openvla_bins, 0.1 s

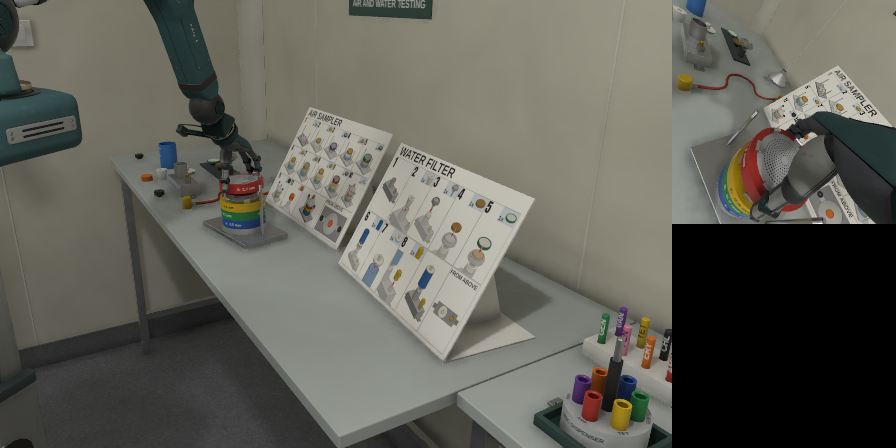R -239 -106 1475, 2 92 39, 45 -35 82, 96, tips 15 -10 123, 22 109 122, 5 109 122. Base. Camera 1412, 0 -93 -36

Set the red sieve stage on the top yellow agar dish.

128 133 129 127 128 128 238 128 128 128 128 128 128 128 128 128 128 128 128
